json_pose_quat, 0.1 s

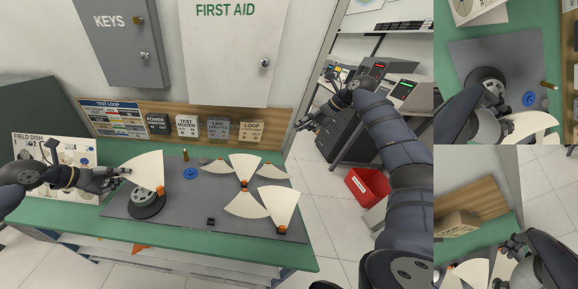R 552 -526 1151, 20 77 -60, 41 -62 -66, 41, tips 15 19 124, 23 75 125, 6 75 125, -10 40 66, -22 39 60. L 561 174 1079, 19 -96 -23, -34 -28 90, 0, tips 15 -40 124, 23 -52 125, 5 -52 125, -10 -42 56, -22 -42 51. Base. Camera 133 -26 1469, 76 -24 -61, -30 -95 0
{"right": {"position": [0.552, -0.526, 1.151], "rotation": [0.406, -0.883, -0.150, -0.180], "gripper": 0.041, "thumb": [0.015, 0.019, 0.124], "index": [0.023, 0.075, 0.125], "middle": [0.006, 0.075, 0.125], "ring": [-0.010, 0.040, 0.066], "little": [-0.022, 0.039, 0.060]}, "left": {"position": [0.561, 0.174, 1.079], "rotation": [0.595, 0.779, -0.078, 0.181], "gripper": 0.000, "thumb": [0.015, -0.040, 0.124], "index": [0.023, -0.052, 0.125], "middle": [0.005, -0.052, 0.125], "ring": [-0.010, -0.042, 0.056], "little": [-0.022, -0.042, 0.051]}, "base": [0.000, 0.000, 0.000]}

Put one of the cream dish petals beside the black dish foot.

{"right": {"little": [-0.021, 0.039, 0.060]}, "left": {"position": [0.567, 0.212, 1.097], "rotation": [0.576, 0.784, -0.020, 0.231], "thumb": [0.017, -0.057, 0.117], "index": [0.021, -0.044, 0.121], "middle": [0.005, -0.044, 0.120], "little": [-0.021, -0.041, 0.051]}}
